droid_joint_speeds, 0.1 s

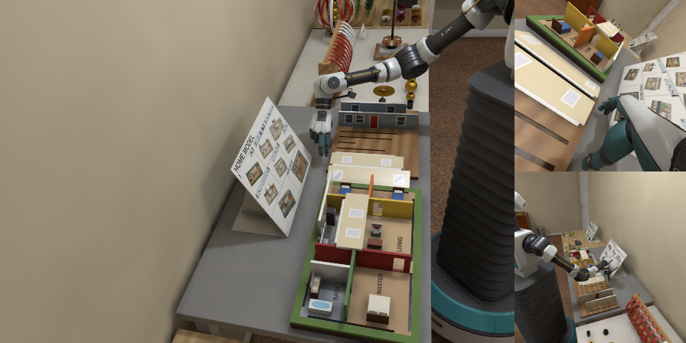R joints 22 35 66 63 -75 -62, 478 -432 56, -3 -2 -100, 70 71 -4, 88, tips 15 -5 124, 24 98 126, 6 98 126, -10 40 66, -21 39 59. Torso joints 449. Base. Camera 1279 723 1078, -31 -72 -62, -87 48 -12

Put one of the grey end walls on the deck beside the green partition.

[0.01, -0.01, 0.00, -0.02, -0.01, 0.01, 0.08, 0.000, 0.000, 0.000, 0.000, 0.000, 0.000, 0.000, 0.000, 0.000, 0.000, 0.000, 0.000, 0.000, 0.000, 0.000, 0.000, 0.000, 0.000, 0.00]
